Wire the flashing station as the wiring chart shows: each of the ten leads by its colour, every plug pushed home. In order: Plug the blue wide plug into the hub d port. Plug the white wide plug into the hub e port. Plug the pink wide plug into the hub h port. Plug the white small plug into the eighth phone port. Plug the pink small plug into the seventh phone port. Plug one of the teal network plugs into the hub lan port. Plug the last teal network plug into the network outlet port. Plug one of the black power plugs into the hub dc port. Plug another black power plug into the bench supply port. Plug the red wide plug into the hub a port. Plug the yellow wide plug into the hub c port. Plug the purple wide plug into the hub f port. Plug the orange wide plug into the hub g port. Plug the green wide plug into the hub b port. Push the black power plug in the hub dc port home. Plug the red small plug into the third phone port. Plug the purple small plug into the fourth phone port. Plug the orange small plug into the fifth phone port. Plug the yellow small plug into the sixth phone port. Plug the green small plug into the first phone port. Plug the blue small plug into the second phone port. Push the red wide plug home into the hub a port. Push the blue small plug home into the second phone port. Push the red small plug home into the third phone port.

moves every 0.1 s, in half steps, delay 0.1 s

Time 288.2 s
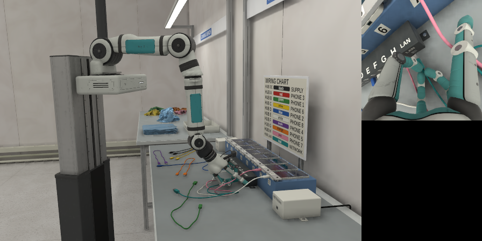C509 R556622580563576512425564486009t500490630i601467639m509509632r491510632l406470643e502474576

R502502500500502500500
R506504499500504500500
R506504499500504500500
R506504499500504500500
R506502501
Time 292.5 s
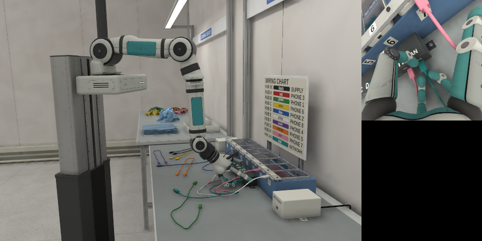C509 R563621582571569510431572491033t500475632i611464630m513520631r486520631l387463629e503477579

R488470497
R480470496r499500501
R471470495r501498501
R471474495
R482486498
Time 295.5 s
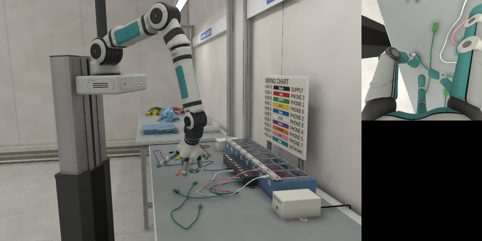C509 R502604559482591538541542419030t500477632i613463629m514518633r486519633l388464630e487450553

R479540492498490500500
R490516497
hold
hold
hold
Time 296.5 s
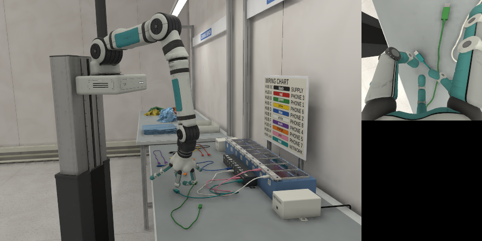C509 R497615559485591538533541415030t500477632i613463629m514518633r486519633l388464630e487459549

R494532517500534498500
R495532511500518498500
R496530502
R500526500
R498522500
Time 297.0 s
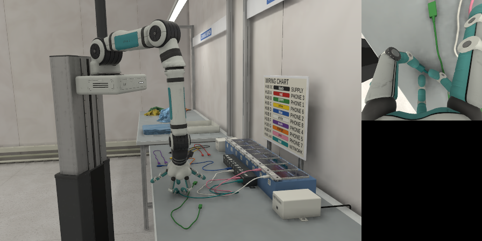C509 R496623563495591541510541409030t500477632i613463629m514518633r486519633l388464630e486466547

R498512500500492500500
R496504500500484500500m500501500
R494504501500474500500
R494504503500466500500m501502501
R494504503502464502500r501503501
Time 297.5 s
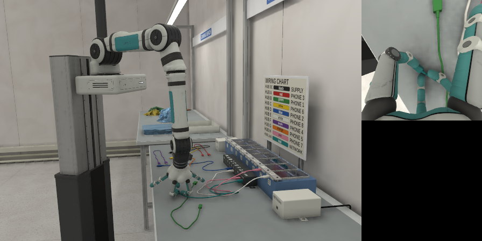C509 R495626562491592539521540411028t500477632i613463629m512518632r486517632l388464630e487468548

R494504503502464502500m503501502
R492504505502470502500r501504501
R494504505502476502500m505500503r500504502
Rm506500503
R496504504502494502500
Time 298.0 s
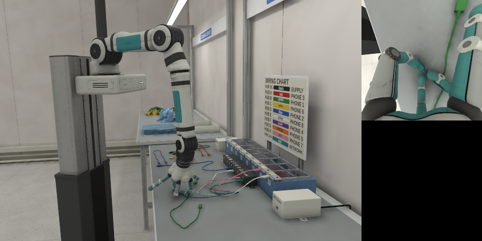C509 R494626561481592535544540420028t500477632i613463629m510519631r487517632l388464630e490469551

Rm507500503r501504502
Rm508500503
Rr500504502
Rr500504502
hold
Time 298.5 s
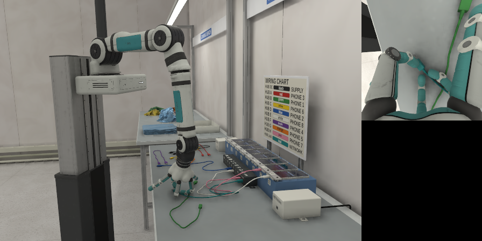C509 R494626562480592534546540420029t500477632i613463629m514517633r487518633l388464630e490469551

Rr501504502
Rt500502501m499499501r502501501
R498506504t500505500m496497500r503497500
Rm495497500r503496500
Rt500505500m495496500r504497500
Rt500505500m495496499r505497500
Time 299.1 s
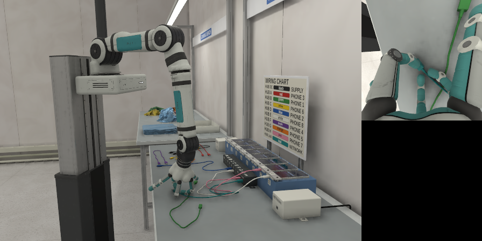C509 R495626561480592534546539420024t500481633i613463629m513515633r486516633l388464630e490469551

Rm496496499r505497500
Rt500501499m498499499r502500499
R494504505t500503498i498501502m498498498r503498498l501500501
Rt500503498i495502505m498498498r503498498l504501504
Ri493503506l506502505
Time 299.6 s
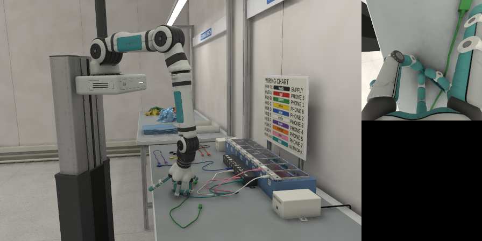C509 R494627562480592534546540421014t500485632i612463630m509511632r490512632l389464631e490469551

R496504504i493502506l507502506
Ri494502505l506502505
Ri494502504l506502504
R494504505i497501502l503501502
hold
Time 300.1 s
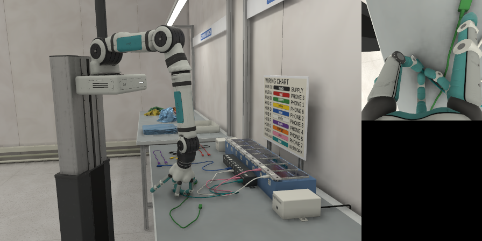C509 R494627562480592535546540421011t500488630i603466637m509511632r490512632l397466638e490469551

Ri496501502l503501502
Rl504502503
Ri495502503
Ri495502503
hold
hold
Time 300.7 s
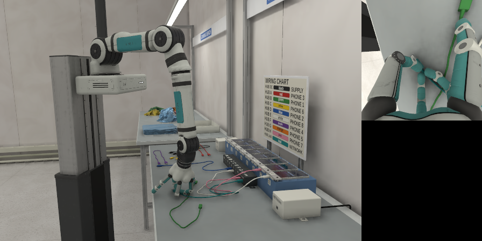C509 R494627562480592534546540421011t500488630i596469641m509511632r490511632l402469641e490469551

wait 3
R494502505
R494496505
R496488504
R498478502m498499499
R498470500r502498499
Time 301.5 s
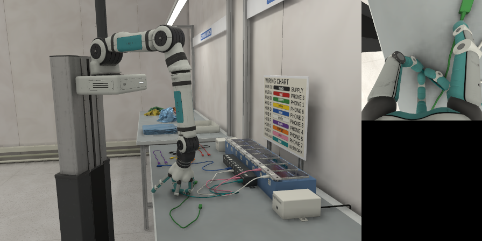C509 R494626562480591535546541421010t500488630i594470643m509510631r491511632l403469642e490468551

R498464500m498499499
R498464498
R498478500t500501500
hold
hold
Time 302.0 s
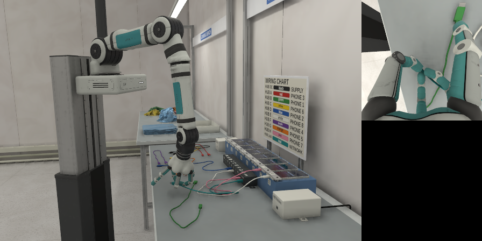C509 R494618562480591535546541421009t500488630i594470643m509509631r491510632l403469642e489461552

R498498498500502500500
R502494496502510500500m497499499
R507490491502520502500
R515486485504532502500
R518482482504542502500
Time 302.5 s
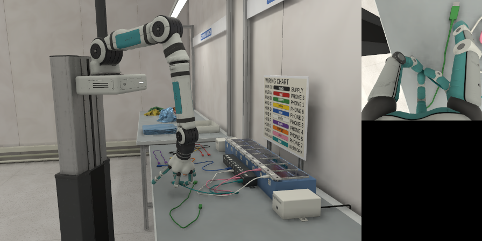C509 R495617561482591538539542418008t500489630i594470643m508509632r491510632l403469642e488460550

R518480480506546501500l499499499
R518480480506548501500i501500500
R518482480506548499500i501500499m498500499
R518480482506546499500i502499499
R518480480506546499500i502499498
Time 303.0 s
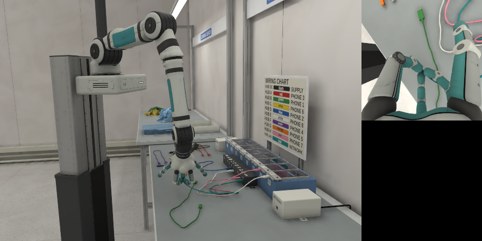C509 R501612556500588547501547412008t500489630i595469643m508509632r491510632l402468641e482458544

R518480480506546497500i503499498
R516480482506548497500
R518480482504548498500t500500501
R518480482504546498500i502499499l499500499
R518480482506546495500
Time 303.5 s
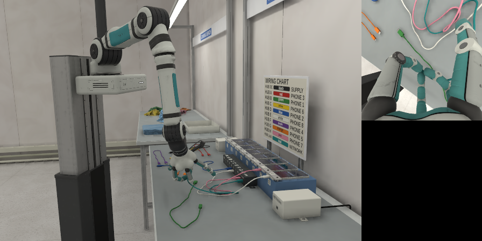C509 R508606551522586546462551423008t500489630i597469641m508509632r491510632l402468641e477454539

R518482482506548495500m498500500r502499500
R524482480504548496500t500499501i502499499r502500500l498499498
R535484470502546496500i504499498l496499498
R548486461502544498500i505499497l495498497
R560492452502542498500i505499496l495498496
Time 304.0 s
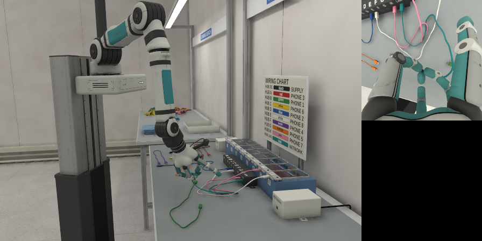C509 R516602544544583534434555449009t500489632i601467639m508509632r491510632l399467639e474450538

R567496443500538498500i505498496l496499496
R569498441498534500500m499501500r501500500l496499497
R569498443498532500500i504499497l496499497
R571502443500532500500i503499497l497499498
R571510443500532498500i503499497
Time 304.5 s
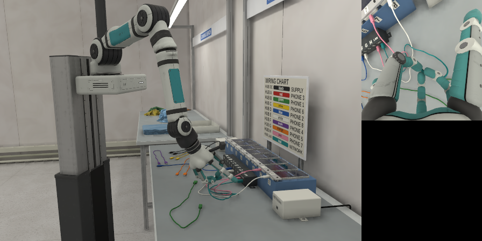C509 R534601528553583517421556476009t500488632i608465634m508509633r491511633l392465634e477453540

R565524445498528498500l499500499
R561536448498522500500l498499498
R559546450498518500500
R558550454498516500500l499500499
R553546463498514498500
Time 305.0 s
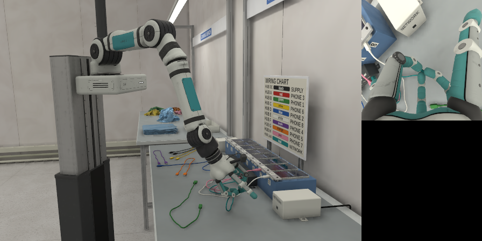C509 R553609512556583504417556496010t500488632i608465634m508509633r491511633l390464631e482467542

R546540473498510498500
R541532488
R540524498
R539518504
R535516507
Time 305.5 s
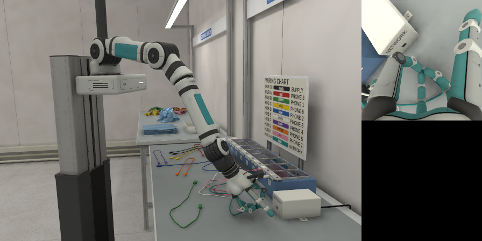C509 R567620506556583500417556502010t500488632i608465634m508509633r491511633l390465632e485486545

R518510504500502500500
R504502502
hold
hold
hold
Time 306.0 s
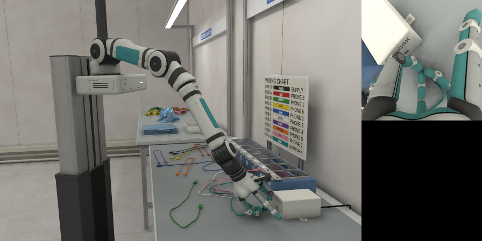C509 R572622506556583499417556503010t500488632i608465634m508509633r491511633l390465632e485492547

hold
R484500500498504502500
R472502499499510508500
R466502497501512510500
R466502497501512510500
R474508501501508508500
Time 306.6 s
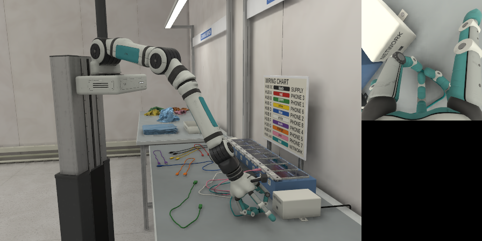C509 R567623505552586496415552507010t500488632i608465634m508509633r491511633l390465632e486489547

R486510501500504504500
hold
hold
R498498500
hold
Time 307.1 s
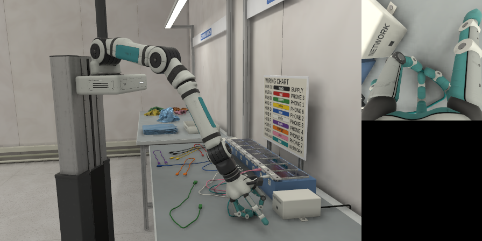C509 R564625505548587494413548511010t500488632i608465634m508509633r491511633l390465632e486488547

hold
hold
hold
R496498502
R496498504
hold
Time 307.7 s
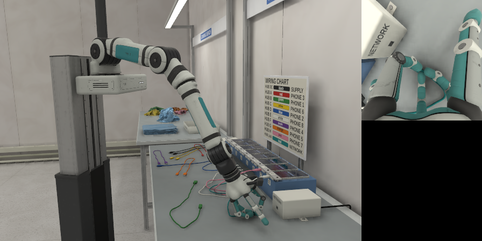C509 R564626505548587494413548511010t500488632i608465634m508509633r491511633l390465632e486489547

hold
hold
Rt500499500i504499496m499501500r501500499
Rt500495501m502504500r499503499l498499499
Rt500491500m504508500r496506499l498499498
Rt500490500i506498494m505509500r496506499l498499498
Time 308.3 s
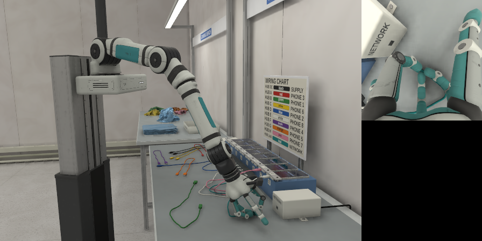C509 R563626505548587494413548511012t500487632i608465634m509510633r491512633l389464631e486488547

Rm505508500r496506500
Rr497505501l497499497
Ri504499496m503505501r497504501
hold
Rm502504502r498503501
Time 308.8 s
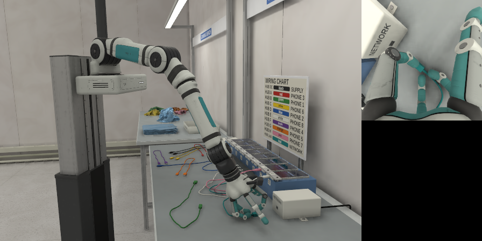C509 R564625505548588494413548511029t500477632i610464632m513518631r487518632l389464631e486488547

Rr498503502
Rm501503502
Rm501503502
hold
Rm501502502
R496490500
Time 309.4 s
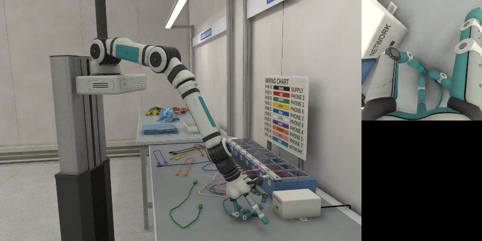C509 R564625505548588494413548511031t500477632i610465632m514519632r486519632l389464631e486488547

R494472501500498500500m500502502r499502502
R494460501500488502500m499500500r501499500
R488462503500476504500m499498499
R482468502501466506500
R480472502499460508500r501499499
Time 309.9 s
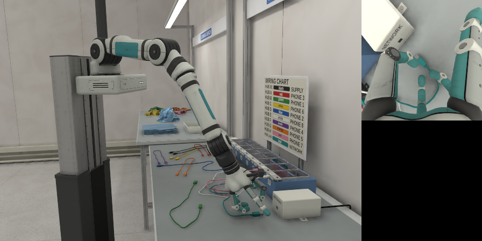C509 R561617506546589502411546496032t500477632i610465632m514519633r486520633l389464630e485480544

R482476502499464508500
R486480501501472508500
R490488501501480506500
R494494501
hold
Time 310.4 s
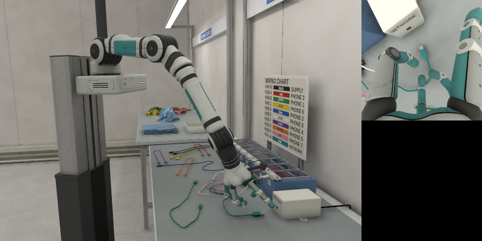C509 R558613506539591511412541475031t500477632i610465632m514519633r486519633l388464630e484478543

hold
hold
hold
hold
hold
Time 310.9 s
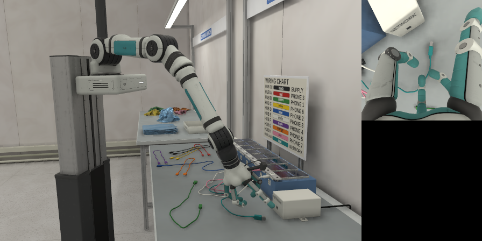C509 R558613506539591511412541476031t500477632i610465632m514519633r486519633l388464630e484478543

hold
hold
hold
hold
hold
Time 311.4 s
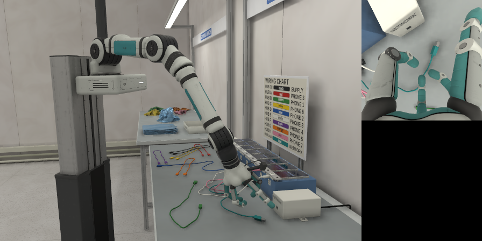C509 R558613506539591511412541476031t500477632i610465632m514519633r486519633l388464630e484478543

hold
hold
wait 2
R498496504
B501499500
R499498506 B501497500
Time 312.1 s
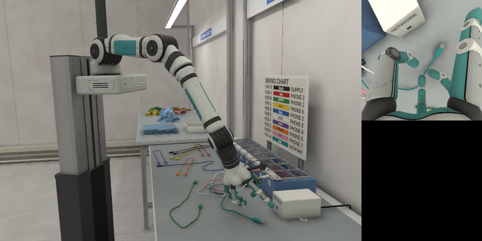C509 R558613506539591511412541476031t500477632i610465632m514519633r486519633l388464630e484478543

R497500508 B501496500
R495498511 B502495500
R497496514 B503494500
R498498516 B503493500
R496498518 B503492500
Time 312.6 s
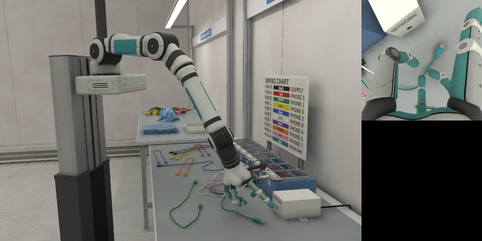C509 R558613506539591511412541476031t500477632i610465632m514519633r486519633l388464630e485476541

R496496520 B504491500
R494498523 B504490500
R494498523 B504489500
R494498525 B505489500
R495498527 B505488500
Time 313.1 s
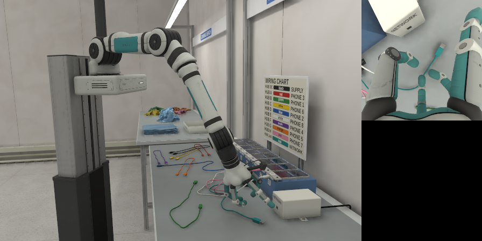C509 R558613506539591511412541475031t500477632i610465632m514519633r486519633l388464630e487473537

R495498531 B505487500
R495498531 B506486500
R493498529 B506486500
R493498531 B506486500
R493498533 B506485500
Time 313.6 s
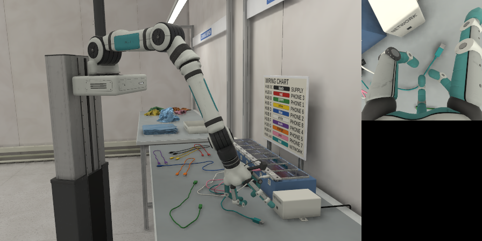C509 R558613506539591511412541476031t500477632i610465632m514519633r486519633l388464630e490469532

R493498533 B506485500
R493498533 B506485500
R493498533 B507485500
R493498535 B507485500
R495498533 B506485500
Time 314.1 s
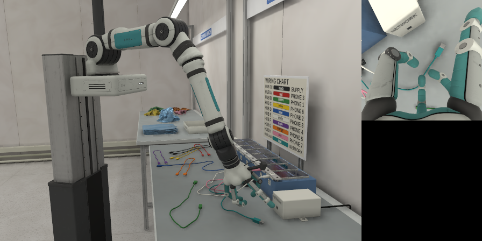C509 R559613506539591511412541476031t500477632i610465632m514519633r486519633l388464630e493466527

R493498533 B506485500
R491498533 B506485500
R493498531 B506485500
R495498531 B506486500
R495498529 B506487500
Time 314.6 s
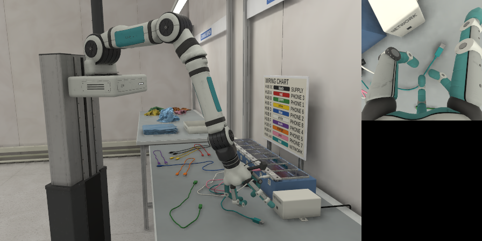C509 R559613506539591511412541476031t500477632i610465632m514519633r486519633l388464630e497463522

R495498529 B505487500
R495498527 B505488500
R492498525 B505489500
R494500523 B504489500
R494500521 B504490500
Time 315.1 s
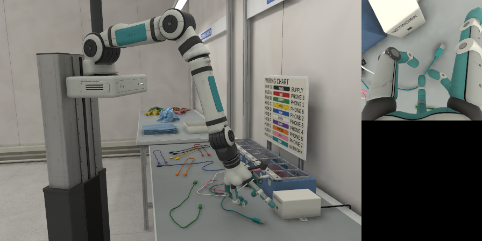C509 R559613506539591511412541476031t500477632i610465632m514519633r486519633l388464630e500461517

R494498519 B504491500
R496498518 B503492500
R496498517 B503493500
R495498513 B503494500
R497498510 B502495500
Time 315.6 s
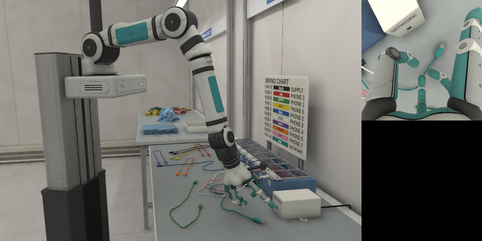C509 R559613506539591511412541476031t500477632i610465632m514519633r486519633l388464630e501460515

R497498508 B501497500
B501498500
R496498504
R498498502
hold
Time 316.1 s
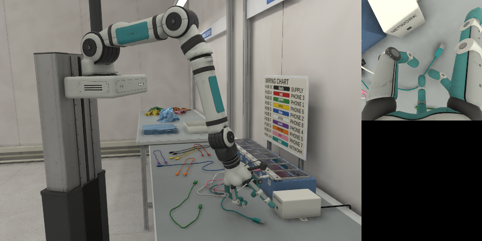C509 R559613506539591511412541476031t500477632i610465632m514519633r486519633l388464630e502460514

hold
hold
R502502496498492504500i503499497l499500499
R503504490497486510500t500502499m498498499r501498499
R505506485497484510500t500502500m499499500r501498500
R505506485495484511500t500502499m499498499r501498499
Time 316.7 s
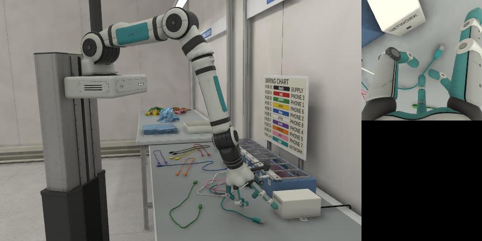C509 R560614505534593513412536469029t500477632i609465632m513518633r487519632l389464631e502461514

R505506487493484513500t500499501m500499500r500500501
R507506487493482513500t500500501i502499498l497499497
R505506485495482511500
R506508483493478513500
R510510479488472517500i504499496r501499500
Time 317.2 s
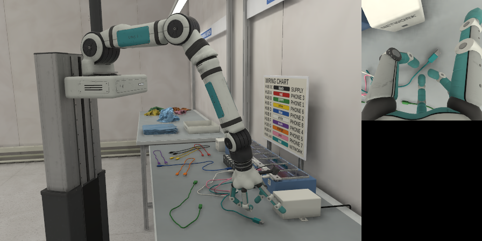C509 R561616501521597512415524452028t500478633i609465633m513517632r487518633l389464631e503466515

R510516477486470517500
R508526477487474515500
R506534481487478513500i502499498
R503532490
R500526498498496502500
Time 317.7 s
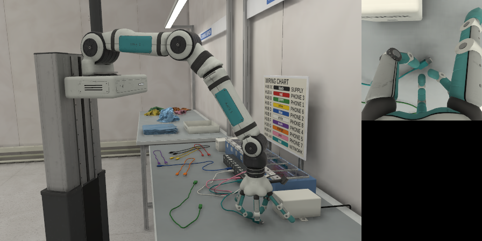C509 R564624495504600504427506431027t500478633i609465633m513517632r488517633l389464631e505478517

R498522500i504499496
R496520500
R498510500
hold
Rm500501500r500501500
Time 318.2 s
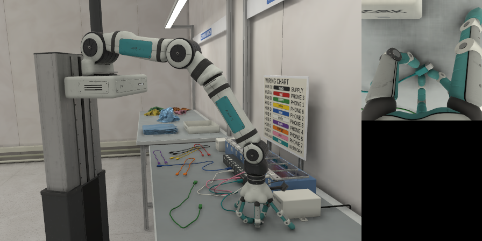C509 R564628495503600504428505431026t500478633i609465632m513517632r488517632l389464631e504485517

Rm500501501
Rt500502500m499499501r501499501l498499498
Rt500505500m497497501r503497501
Rt500505500
R498502500t500505500m497496500r503496500
Rt500505500m497496500r503496500
Rt500505500m497496500r503496500
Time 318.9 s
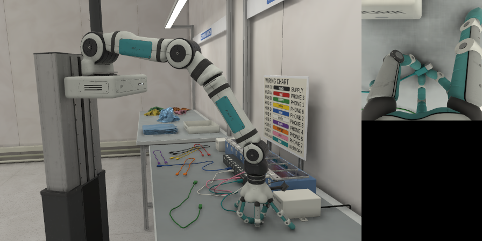C509 R564628495504600504428505431018t500484633i609465632m510514633r490514633l388464630e504485517

Rt500501499m500499500r501500500
Rt500503497i502499498m499498498r502498498l501500500
Rt500504495i498500501m498496496r503497496l504501504
Rt500504497i495501504l507502506
Ri494502505l507502506
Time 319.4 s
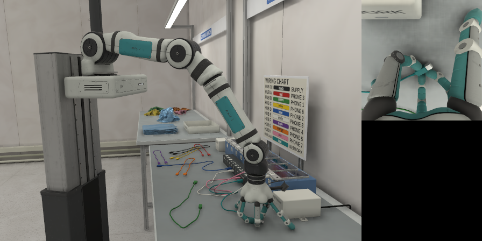C509 R564628495503600504428505431015t500486632i607465634m509513632r491513632l391464633e504485517

Ri495502504m498496498r502496498l507502505
R496500500500500500500l506502504
R496500500
Ri495501503l506502504
hold
hold
